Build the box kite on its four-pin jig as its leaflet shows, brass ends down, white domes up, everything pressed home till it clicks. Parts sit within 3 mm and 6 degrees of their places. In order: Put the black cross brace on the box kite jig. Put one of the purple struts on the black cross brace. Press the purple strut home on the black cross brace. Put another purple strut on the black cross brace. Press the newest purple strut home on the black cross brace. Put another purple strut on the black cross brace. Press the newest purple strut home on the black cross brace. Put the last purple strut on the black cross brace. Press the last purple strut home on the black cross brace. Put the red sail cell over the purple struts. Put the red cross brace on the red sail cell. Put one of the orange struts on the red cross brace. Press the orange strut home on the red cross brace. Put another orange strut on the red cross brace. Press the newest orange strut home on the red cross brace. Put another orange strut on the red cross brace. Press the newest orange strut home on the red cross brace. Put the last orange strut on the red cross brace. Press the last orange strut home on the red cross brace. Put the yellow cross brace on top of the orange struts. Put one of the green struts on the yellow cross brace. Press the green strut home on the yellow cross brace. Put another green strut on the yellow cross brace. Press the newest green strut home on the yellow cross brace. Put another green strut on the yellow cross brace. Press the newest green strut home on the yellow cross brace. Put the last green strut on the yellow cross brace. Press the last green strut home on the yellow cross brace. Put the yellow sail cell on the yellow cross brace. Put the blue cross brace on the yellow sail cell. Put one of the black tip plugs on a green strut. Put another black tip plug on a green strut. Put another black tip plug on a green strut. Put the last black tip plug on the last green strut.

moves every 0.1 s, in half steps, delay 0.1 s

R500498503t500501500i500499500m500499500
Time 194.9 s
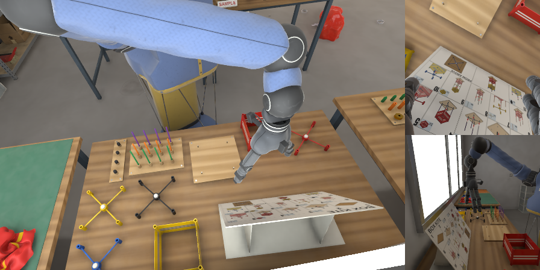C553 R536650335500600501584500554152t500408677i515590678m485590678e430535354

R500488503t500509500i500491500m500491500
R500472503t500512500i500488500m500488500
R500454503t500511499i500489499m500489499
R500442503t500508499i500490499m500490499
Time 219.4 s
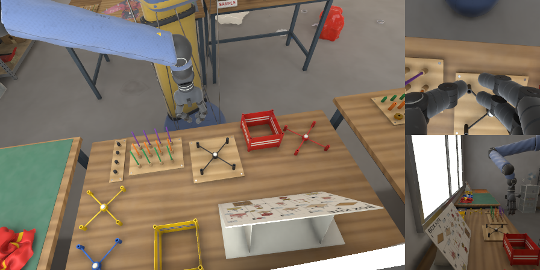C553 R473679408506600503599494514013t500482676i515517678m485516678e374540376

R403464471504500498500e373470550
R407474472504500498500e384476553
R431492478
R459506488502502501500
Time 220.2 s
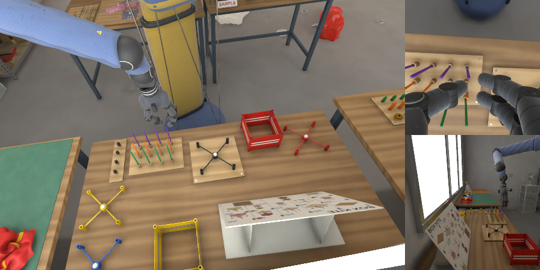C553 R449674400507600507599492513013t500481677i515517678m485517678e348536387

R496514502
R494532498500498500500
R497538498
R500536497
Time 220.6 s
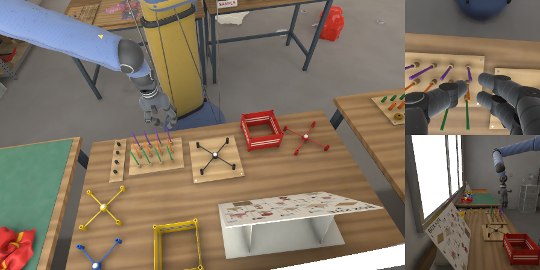C553 R448678400507600507599492514013t500481677i515517678m485517678e349538387

R499532502500500500500
R500526503e505506497
R500514503e504502498
hold
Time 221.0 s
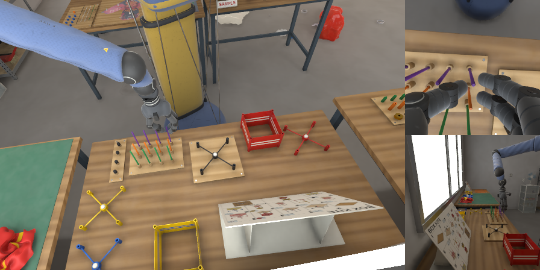C553 R448686399507599507599492514013t500481677i515517678m485517678e351540386

hold
hold
R503496502t500505500i500496500m500495500
Rt500506500i500495500
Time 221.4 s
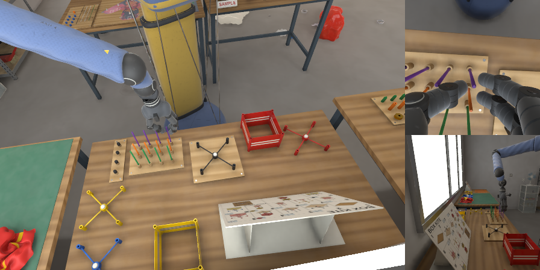C553 R448686399507599507599492514012t500482677i515517678m485517678e351541386

R503498502t500506500i500495500m500494500
Rt500506500i500495500m500494500
Rt500505500i500495500m500494500
Ri500495500
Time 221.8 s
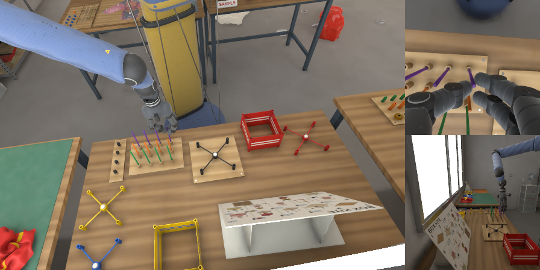C553 R448686399507599507599492514000t500490677i515511678m485509679e351541386

Rt500502499i500498499m500499499
Rt500505497i500496498m500498498
Rt500506497i500496497m500498498
R500494503t500506498i500494498m500497499
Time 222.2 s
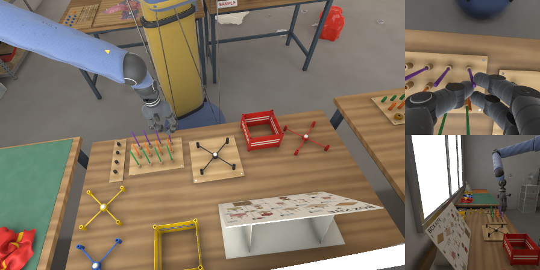C553 R448686399507599507599492514000t500491676i515510678m485506677e351541386

R500478503t500505498
R503462502
R504450501
R510446497
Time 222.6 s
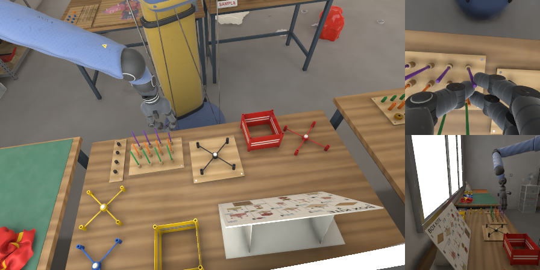C553 R448679399507599507599492514000t500492676i515510678m485506677e349538387

R539458483
R574476465e567488464
R592486458e589490456
R595488455
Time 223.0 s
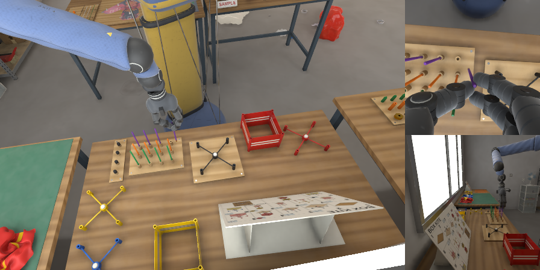C553 R461673393507599508599492514000t500492676i515510678m485506677e361535381

R593488457
R592490458
R590492457e582500474
R592492455e588498476
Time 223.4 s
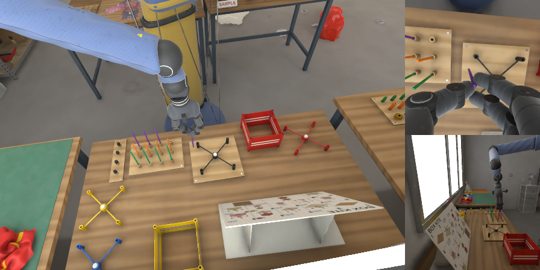C553 R481672383507599508599492514000t500492676i515510678m485506677e380535374

R593492457e589498479
R593494457e585506483
R592494455e585504486
R590492457
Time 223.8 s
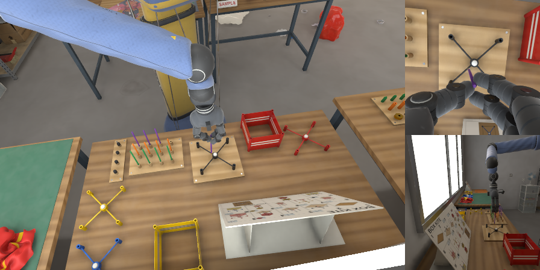C553 R501671373507599508599492514000t500492676i515510678m485506677e400535370

R589492459
R584494462
R558510475
R531520486
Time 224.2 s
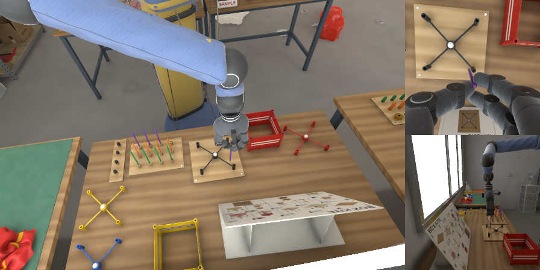C553 R518672365507599508599492514000t500492676i515510678m485506677e416537369

R511514496
hold
hold
hold
